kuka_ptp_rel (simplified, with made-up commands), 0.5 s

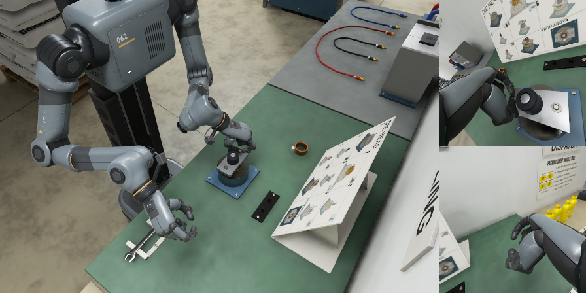R joints -7 32 -8 124 8 -57 87, 570 -285 182, 50 50 -70, 71 -70 1, 9, tips 17 28 108, 26 64 109, 6 44 75, -13 40 66. L joints 12 3 -47 103 -29 -110 85, 473 47 95, 1 2 -100, -71 -71 -2, 0, tips 17 -35 106, 25 -59 108, 6 -44 72, -13 -41 64. Torso joints 726. Base. Camera 871 -518 918, -43 49 -76, 78 63 -3

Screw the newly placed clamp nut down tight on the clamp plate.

R: PTP_REL {A1 0.06, A2 0.09, A3 0.17, A4 -0.47, A5 0.40, A6 0.37, A7 -0.15}
R: GRIP(8.8)
L: PTP_REL {A1 -1.51, A2 20.44, A3 1.19, A4 16.01, A5 26.85, A6 26.98, A7 -38.23}
L: SET_thumb({thumb_x -1.5, thumb_y 6.7, thumb_z 4.6})
L: SET_index({index_x 0.4, index_y -5.5, index_z 4.8})
L: SET_middle({middle_x 0.0, middle_y -0.3, middle_z -4.5})
L: SET_ring({ring_x -0.1, ring_y -0.1, ring_z -2.6})
